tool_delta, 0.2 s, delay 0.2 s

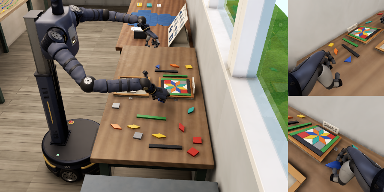R 104 1062 1454, -1 94 34, 99 -4 13, 15, tips 17 25 107, 17 67 108, 6 44 69, -10 40 61, -21 40 55. L 62 983 2007, -7 94 -33, -94 4 33, 19, tips 17 -23 106, 17 -70 108, 6 -44 74, -10 -40 66, -22 -39 59. Base. Camera 1095, 0 58 81, 100 0 0

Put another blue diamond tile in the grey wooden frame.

R581446515498500506485t500505498i501494497m500500495r500501497l500501497 L500501500500500500501t500500500i500500500m500500500r500500500l500501499 B500500500
